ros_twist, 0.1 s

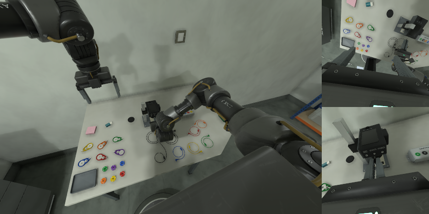R 575 -184 124, 88 -9 -47, -11 -99 0, 6. L 562 52 409, 0 0 -100, 0 -100 0, 110. Camera 125 -31 728, 64 -27 -72, -39 -92 0

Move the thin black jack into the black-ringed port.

right_twist: {linear: {x: -0.009, y: -0.001, z: 0.001}, angular: {x: 0.18, y: 0.10, z: -0.08}}
right_gripper: {position: 0.000}
left_twist: {linear: {x: 0.000, y: 0.000, z: 0.000}, angular: {x: 0.00, y: 0.00, z: 0.00}}
left_gripper: {position: 0.110}
